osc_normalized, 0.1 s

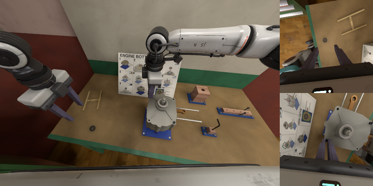R 441 -62 175, -1 0 -100, -100 2 1, 8. L 345 271 196, 0 0 -100, 98 -17 0, 62. Base. Camera 146 -2 550, 63 -1 -77, -2 -100 0

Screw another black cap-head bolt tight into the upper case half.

[0.013, 0.000, 0.000, 0.002, 0.000, -0.347, 0.99, 0.000, 0.000, 0.000, 0.000, 0.000, 0.000, 0.03, 0.000, 0.000, 0.000]
